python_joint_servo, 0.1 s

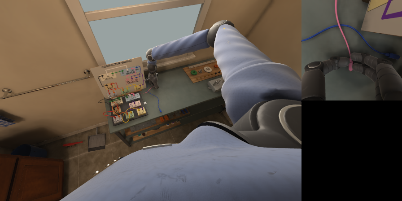R joints 80 36 -114 86 -63 -10 129, 777 -288 864, 1 -9 -100, 98 20 0, 3, tips 0 -17 158, 15 6 160, -15 12 160. Torso joints 933. Base. Head -19 58. Camera 123 -29 1733, 49 -17 -85, -33 -94 0
arm.servo_j([1.397, 0.629, -1.987, 1.506, -1.103, -0.179, 2.253])
arm.gripper.move(0.003)
arm.move_thumb(0.000, -0.017, 0.158)
arm.move_index(0.015, 0.006, 0.160)
arm.move_middle(-0.015, 0.012, 0.160)
torso.move(0.933)
base.move(0.000, 0.000, 0.000)
head.move(-0.335, 1.017)

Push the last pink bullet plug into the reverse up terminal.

arm.gripper.move(0.000)
arm.move_thumb(0.000, -0.014, 0.157)
arm.move_index(0.015, 0.004, 0.159)
arm.move_middle(-0.015, 0.008, 0.159)
